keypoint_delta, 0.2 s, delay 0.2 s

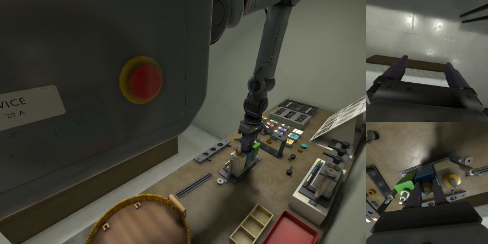R 281 494 621, 0 100 0, -85 0 -53, 30. L -462 369 594, 0 100 0, -77 0 -64, 94. Base. Camera 1423, -1 51 86, 100 1 0

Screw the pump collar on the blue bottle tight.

R499500501479500468525500531 L500500500 B500500500
